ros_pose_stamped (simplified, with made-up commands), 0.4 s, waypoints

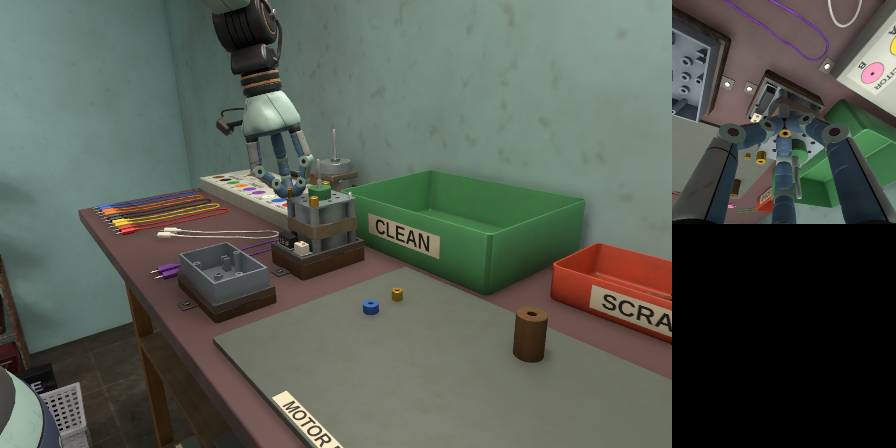R 459 215 123, 12 -13 -98, 99 -1 12, 7, tips 0 -9 146, 10 5 146, -13 7 147. Base. Camera 93 -427 300, 55 77 -31, 80 -59 -5
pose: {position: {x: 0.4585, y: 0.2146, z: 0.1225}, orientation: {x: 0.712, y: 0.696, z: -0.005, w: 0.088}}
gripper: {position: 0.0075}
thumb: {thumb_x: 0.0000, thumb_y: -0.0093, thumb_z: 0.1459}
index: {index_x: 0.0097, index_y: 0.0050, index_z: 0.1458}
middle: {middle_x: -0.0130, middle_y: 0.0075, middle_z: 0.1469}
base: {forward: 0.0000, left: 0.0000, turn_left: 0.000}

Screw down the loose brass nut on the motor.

pose: {position: {x: 0.4606, y: 0.2150, z: 0.1226}, orientation: {x: 0.952, y: 0.293, z: 0.038, w: 0.081}}
gripper: {position: 0.0000}
thumb: {thumb_x: 0.0000, thumb_y: -0.0016, thumb_z: 0.1419}
index: {index_x: -0.0015, index_y: 0.0028, index_z: 0.1405}
middle: {middle_x: -0.0008, middle_y: -0.0044, middle_z: 0.1379}
base: {forward: 0.0000, left: -0.0001, turn_left: 0.000}
